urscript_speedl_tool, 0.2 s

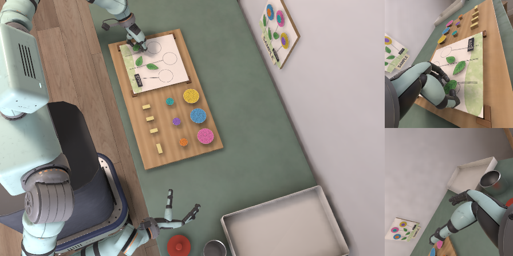R 91 1264 271, 41 -5 91, 85 38 -36, 81, tips 13 -10 103, 18 89 104, 3 90 105. L -88 1427 901, -6 99 -9, -88 0 48, 12, tips 14 -21 90, 15 -55 92, 5 -37 58. Base. Camera 1465, 9 92 37, 100 -9 0

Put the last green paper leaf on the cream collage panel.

speedl(in_tool([0.000, 0.000, 0.000, 0.00, 0.00, 0.00]), a=5) # right
rq_move(0) # right
set_thumb([0.000, 0.000, 0.000]) # right
set_index([0.000, 0.000, 0.000]) # right
set_middle([0.000, 0.000, 0.000]) # right
speedl(in_tool([-0.004, 0.008, 0.028, -0.24, -0.01, 0.00]), a=5) # left
rq_move(220) # left
set_thumb([0.000, 0.000, 0.000]) # left
set_index([0.000, 0.000, 0.000]) # left
set_middle([0.000, 0.000, 0.000]) # left
set_base([0.000, 0.000, 0.00])
